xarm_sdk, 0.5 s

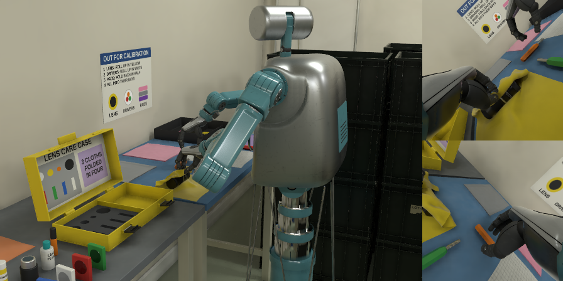R 473 -94 903, -5 13 -99, 94 35 0, 35, tips 15 22 124, 21 72 125, 4 72 125. L 394 113 876, 35 -5 -94, -93 13 -35, 0, tips 15 -46 121, 22 -56 125, 4 -54 124. Base. Camera -390 1664 1462, 39 -88 -26, -92 -40 1
right.set_servo_cartesian([473.1, -94.3, 902.7, 179.9, -8.0, 110.3])
right.set_gripper_position(310)
right.move_thumb(14.6, 21.9, 124.0)
right.move_index(21.1, 72.0, 125.2)
right.move_middle(3.8, 71.8, 125.3)
left.set_servo_cartesian([393.9, 113.1, 876.1, -159.3, -0.2, -98.1])
left.set_gripper_position(0)
left.move_thumb(14.5, -46.4, 121.0)
left.move_index(22.3, -55.9, 124.9)
left.move_middle(3.7, -54.4, 124.2)
base.move(0.0, 0.0, 0.0)

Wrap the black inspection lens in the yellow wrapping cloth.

right.set_servo_cartesian([473.2, -94.4, 902.6, 179.9, -8.0, 110.3])
right.set_gripper_position(312)
right.move_thumb(14.8, 21.6, 124.0)
right.move_index(21.1, 71.7, 125.2)
right.move_middle(3.8, 71.6, 125.2)
left.set_servo_cartesian([382.5, 112.2, 871.2, -161.5, 0.0, -99.6])
left.move_thumb(18.1, -64.4, 112.0)
left.move_index(19.9, -38.6, 117.0)
left.move_middle(4.5, -46.4, 120.2)
base.move(-0.1, 0.0, 0.0)
